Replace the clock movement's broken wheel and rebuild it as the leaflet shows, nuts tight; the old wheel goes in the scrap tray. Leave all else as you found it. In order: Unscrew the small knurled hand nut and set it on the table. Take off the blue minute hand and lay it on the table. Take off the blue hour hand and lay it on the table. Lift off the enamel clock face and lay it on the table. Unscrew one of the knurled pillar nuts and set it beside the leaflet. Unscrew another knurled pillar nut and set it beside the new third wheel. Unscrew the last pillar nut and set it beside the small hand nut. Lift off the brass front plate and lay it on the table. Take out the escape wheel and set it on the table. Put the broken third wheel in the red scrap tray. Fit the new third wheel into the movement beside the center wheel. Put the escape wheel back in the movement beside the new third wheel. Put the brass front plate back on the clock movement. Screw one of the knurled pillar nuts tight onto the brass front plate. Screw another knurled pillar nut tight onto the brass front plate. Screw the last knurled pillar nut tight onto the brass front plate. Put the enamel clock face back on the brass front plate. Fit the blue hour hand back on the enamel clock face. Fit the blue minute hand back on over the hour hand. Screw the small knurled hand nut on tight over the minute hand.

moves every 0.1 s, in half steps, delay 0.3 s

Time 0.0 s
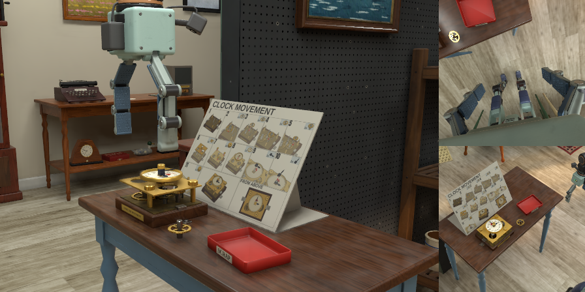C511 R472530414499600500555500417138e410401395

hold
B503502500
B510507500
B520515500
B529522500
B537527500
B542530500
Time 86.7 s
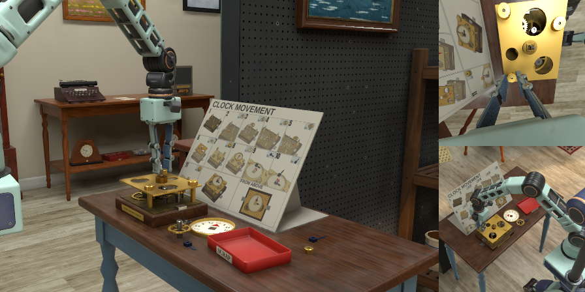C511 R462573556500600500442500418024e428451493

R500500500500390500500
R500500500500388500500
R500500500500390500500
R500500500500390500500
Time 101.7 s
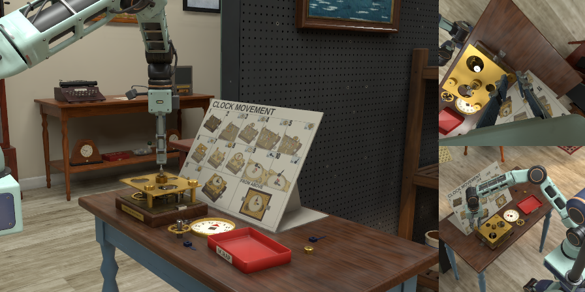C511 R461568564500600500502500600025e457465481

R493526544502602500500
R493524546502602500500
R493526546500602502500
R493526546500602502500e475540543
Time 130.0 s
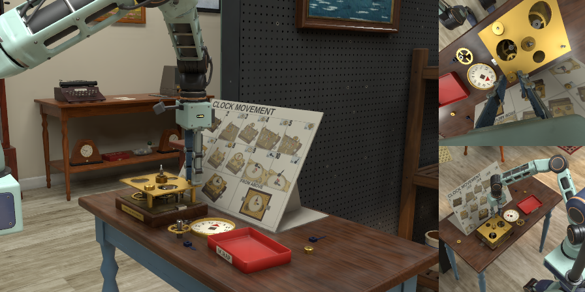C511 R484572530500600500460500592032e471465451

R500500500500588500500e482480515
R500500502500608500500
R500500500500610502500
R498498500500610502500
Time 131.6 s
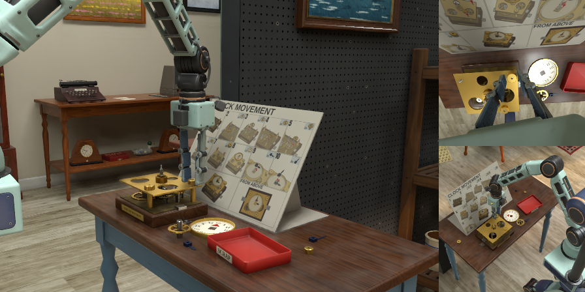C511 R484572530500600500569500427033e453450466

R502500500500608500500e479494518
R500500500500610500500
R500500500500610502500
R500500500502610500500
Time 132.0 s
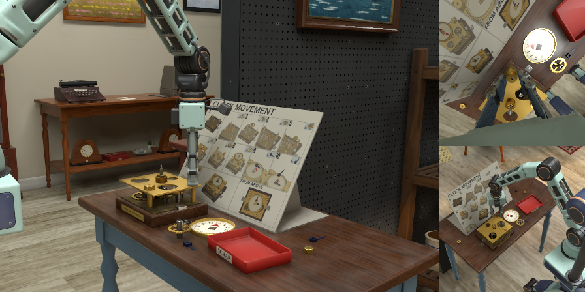C511 R484572530500600500491500400033e447447472

R500500500500608500500
R498500500500610500500
R500500500500610500500
R500500498500612500500
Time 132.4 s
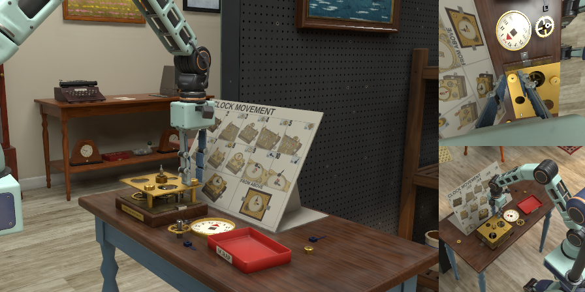C511 R484572530500600500427500432033e441446477

R500500500500602502486e481502517
R500500500500562500500
R500500500500520500500
hold
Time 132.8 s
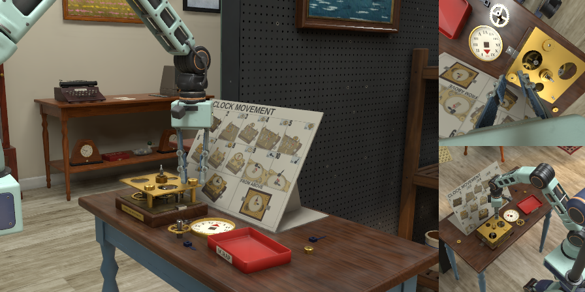C511 R484572530500600500400500510033e435446482

R500500500500492500500
R500500500500452500500
R500500500500410500500
R500500500500394498500
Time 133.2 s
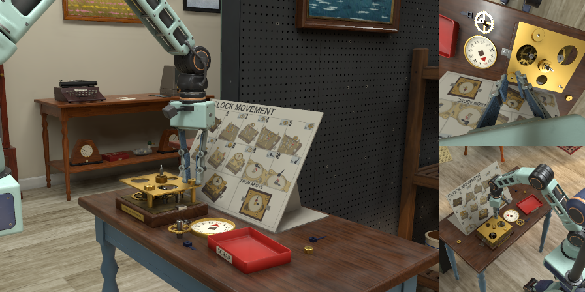C511 R484572530500600500407500537023e434446484

R500500500500388498500
R502500500500390500500e530502473
R502500500500390500500
R502500500500390500500
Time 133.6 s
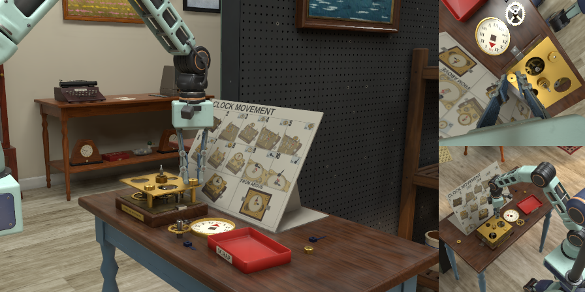C511 R484572530500600500404500471023e437446481

R502500500500392500500
R502500500500390498500
R502500500500390498500e530506473
R502500500500390500500
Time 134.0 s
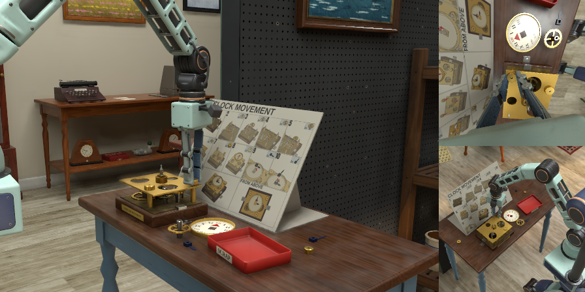C511 R484572530499600500458499409023e443447475

R502500500500392500500
R502500502500390500500
R502500502500390500500
R502500502500388498500
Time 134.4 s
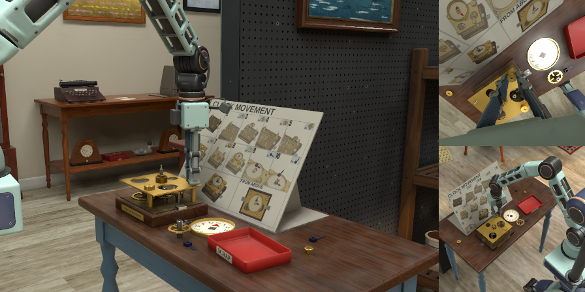C511 R484572529500600500540500408023e449448470

R500500502500390498500
R500500502500390500500e530518471
R500500502500388500500
R500500502502390500500
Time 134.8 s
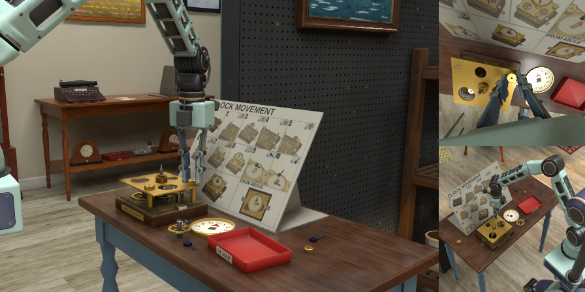C511 R484572529500600499595500469023e455451465

R500500502502390500500
R500500502500392500500
R500500502500390500500e528526475
R500500500502390500500
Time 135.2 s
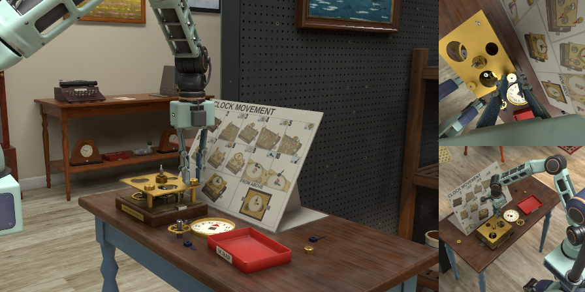C511 R484572529500600500586500551023e461455459

R500500500502388500500
R498500500500390498500e525528478
R498500500500398498500
R500498500500438500500
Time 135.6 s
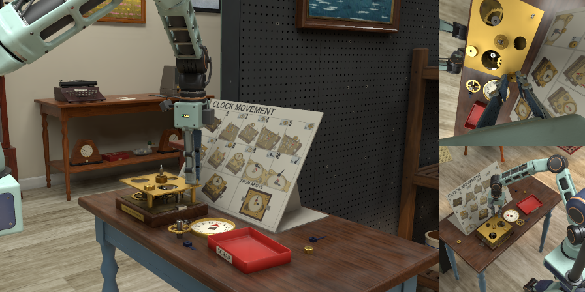C511 R484572529500600500519500598023e467460454

R500496498500480500500
R498496498
R498496500
hold
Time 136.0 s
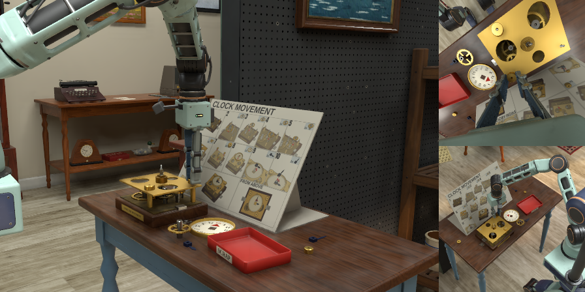C511 R484572530500600500461500592023e471465450

R500498500
hold
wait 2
R500488498
R497478494500508500500
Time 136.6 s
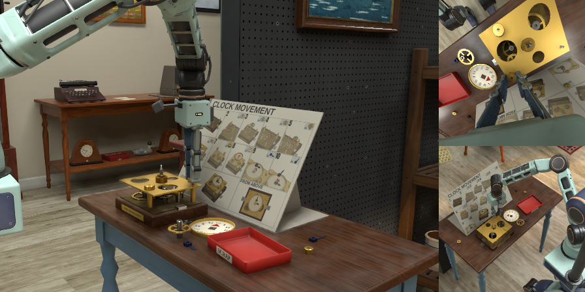C511 R484571529500600500461500592023e471464450

R490478477500534500500
R481484459500564502500
R474500441500588502500
R471518432498602502500e464452476
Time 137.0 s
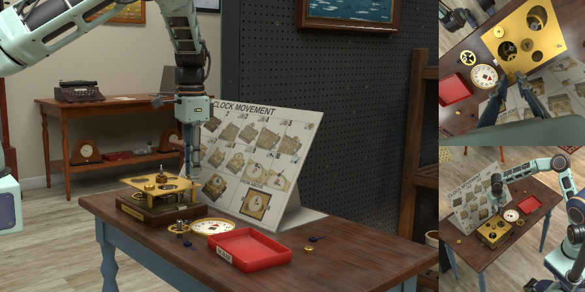C511 R483568528500600500467500594023e470463449

R468528430498608502500
R468530428500608502500
R471542434500600502500
R477554445498584502500
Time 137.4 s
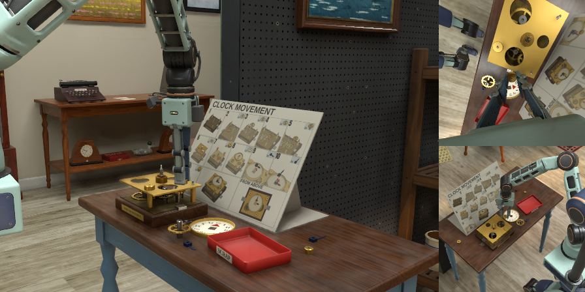C511 R478569517500600501525499597023e462452444

R487564468498552500500
R494566487500522500500
R497558496
R500544500e521524519
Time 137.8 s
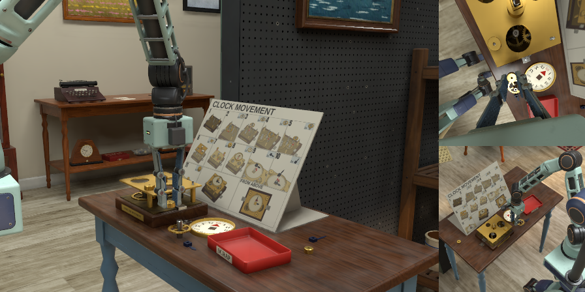C511 R472578503500600500584500554023e455444444

R500526500e512516512
R500514500e505508507
R500504500e503504504
Re500502502
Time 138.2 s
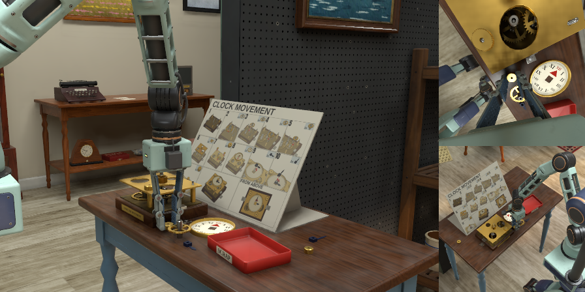C511 R471592501500600500589500545023e459450450

R500502500500500500500
hold
hold
R500500500
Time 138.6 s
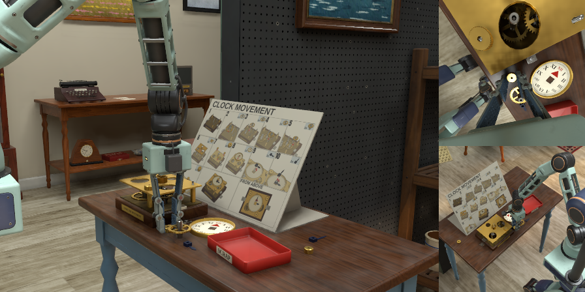C511 R471592501500600500589500545023e460451451

hold
hold
hold
R500500500500500500510
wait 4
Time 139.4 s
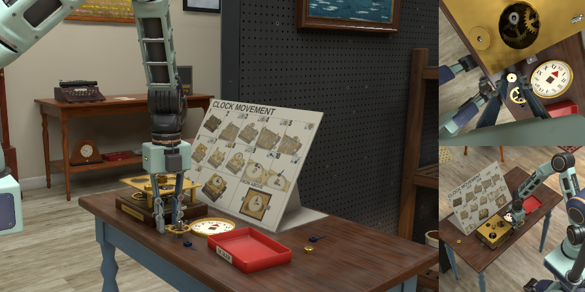C511 R471592501500600500589500545027e460451451

hold
R500492500
R500478500
R500456500
R500438500500504500500
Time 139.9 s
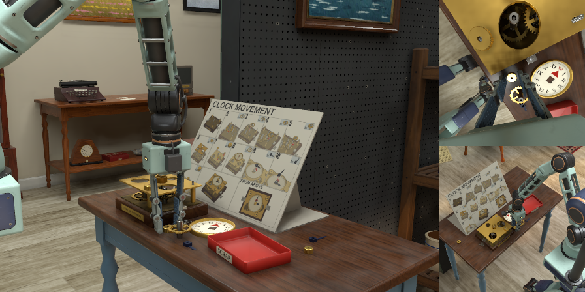C511 R471592501500600500589500545033e460451451

R496426503500520500500
R495428505500538500500
R494444511498562502500
R490464516498582502500
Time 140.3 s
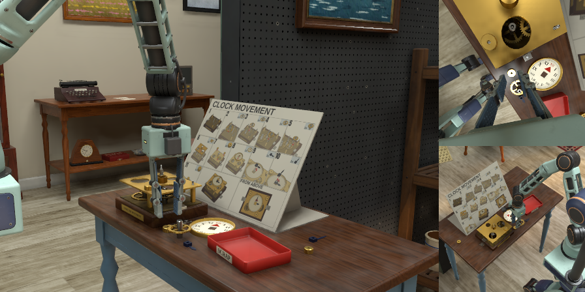C511 R471581501501600501591499542033e455445447

R491476518500592502500
R488482514500596500500
R488486514500598500500e473488523
R489488518500600502500
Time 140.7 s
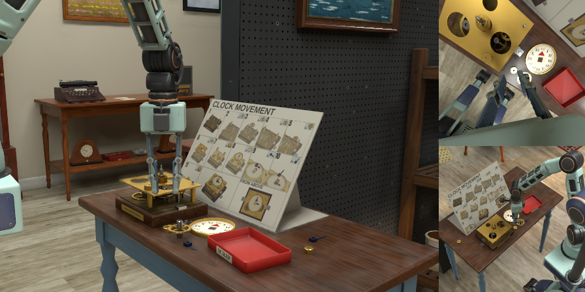C511 R469570504500600500600500492033e445437447

R490490516500602502500
R489492518500606500500
R487494518500606500500
R487494518502606500500
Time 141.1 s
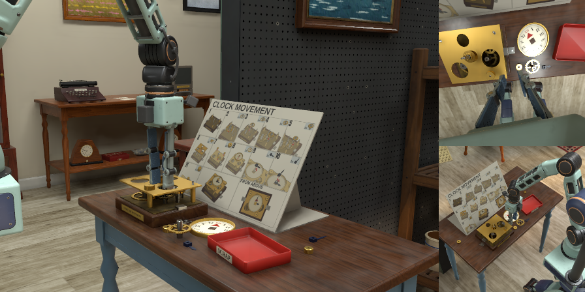C511 R467567507500600500566500425033e439434452

R488492516502606500500
R488494516500606502500
R489496518500604502500
R488496516500600500500e483498517
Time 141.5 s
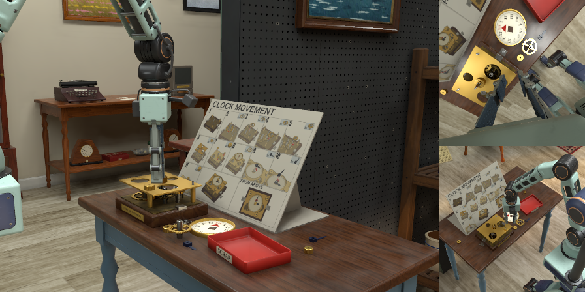C511 R464565511500600500491500400033e432433458

R488496516500600500500
R488498516500598500500
R488502516500594500500
R490504514502590500500
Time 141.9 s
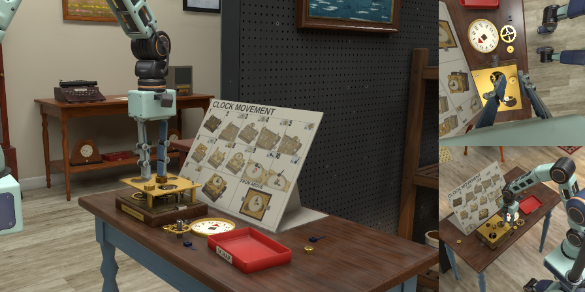C511 R462564515500600500423500436033e427432463

R492508511502578500500
R491514510500566500500
R495516507500540500500
R499516504500518500500
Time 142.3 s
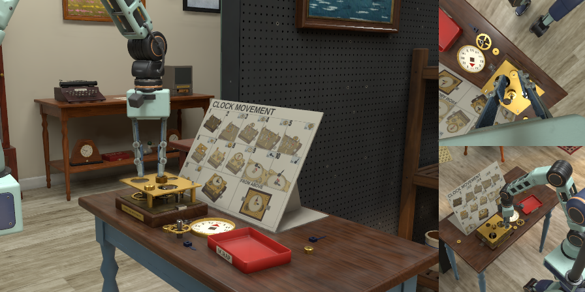C511 R459565518500600500400500501033e423432468

R500510500500506500500
R500504500
hold
hold
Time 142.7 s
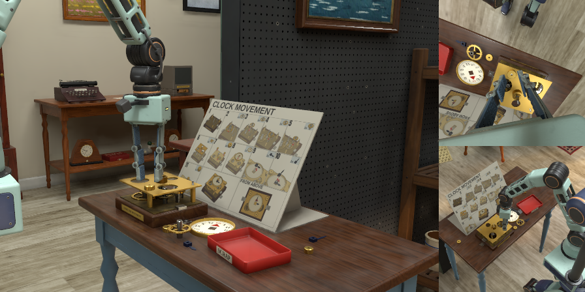C511 R459568519500600500404500527033e422433471

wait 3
R500504500
R500510500
R500516498
R500520498
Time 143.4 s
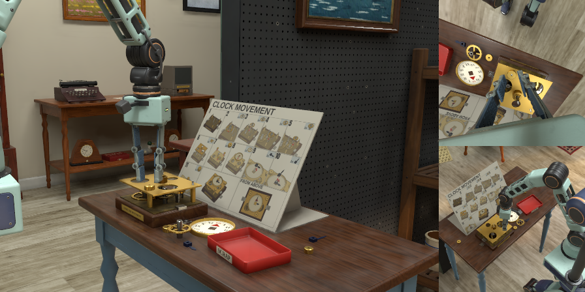C511 R459568519500600500404500528033e422434472

R500518500
R500512500
R500504500
R500500500500500500481
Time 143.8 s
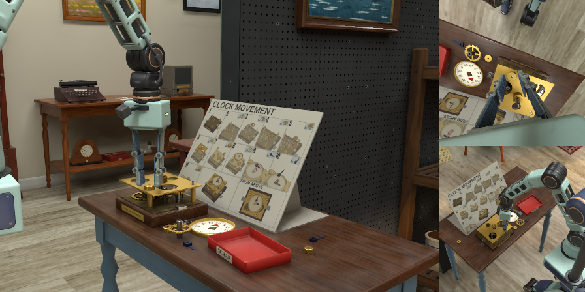C511 R458571519500600500404500527033e423435473

hold
hold
hold
hold
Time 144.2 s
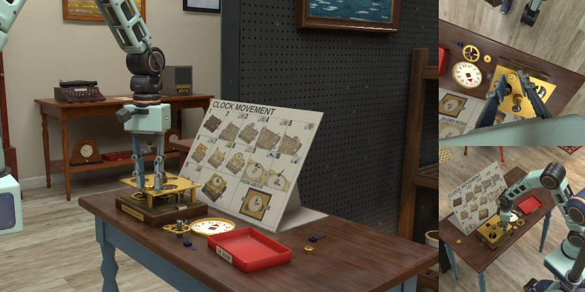C511 R459573519500600500404500527031e424435474

hold
R500500500500492500500
R500500500500454500500
R500500500500412500500e525502480
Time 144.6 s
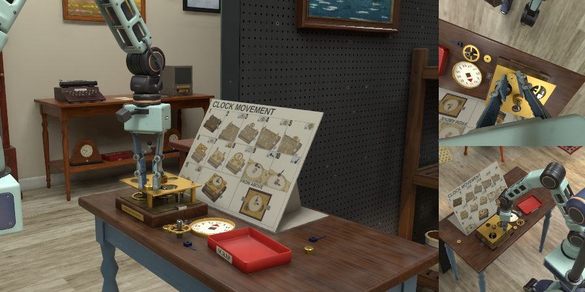C511 R459573519500600500404500528024e424435474

R500500500500392500500
R500500500500388500500
R500500500500392500500
R500500500500390500500
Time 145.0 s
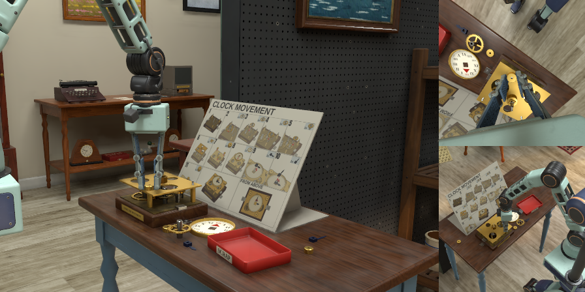C511 R458573519500600500400500494024e426436472

R500500500500390498500e529504479
R500500500500388498500
R500500500500390500500
R500500500500390500500
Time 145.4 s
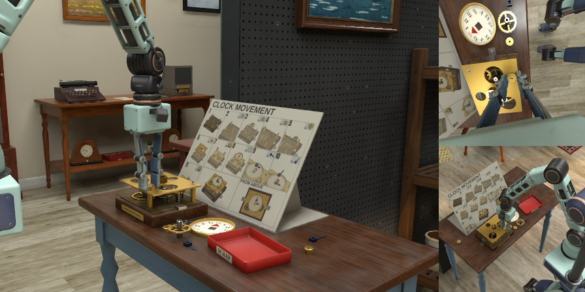C511 R458573519500600500439500421024e432436468

R500500500500390500500
R500500500500390500500
R500500500500390500500e535514476
R500500502500390498500
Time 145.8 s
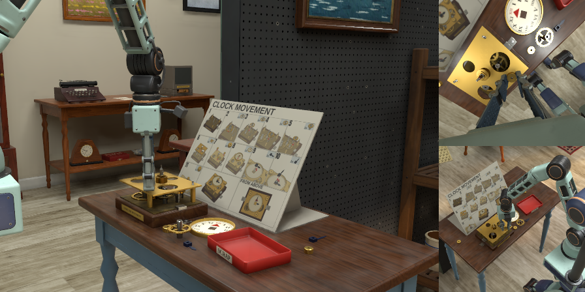C511 R458573519500600500519500402024e438437463

R500500502500390498500
R500500502500390498500e535518476
R500500502500390498500
R500500502500390500500
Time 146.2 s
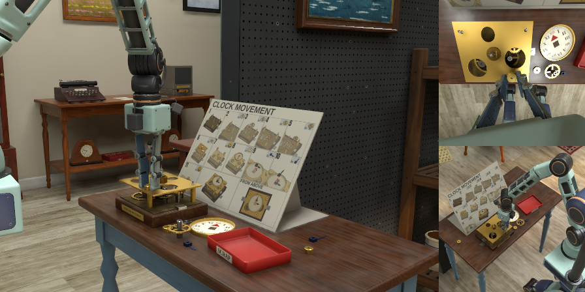C511 R458573519500600500586500449024e445440459

R498500500500390500500
R498500500500388500500e536526474
R498500500500390500500
R498500500500390500500
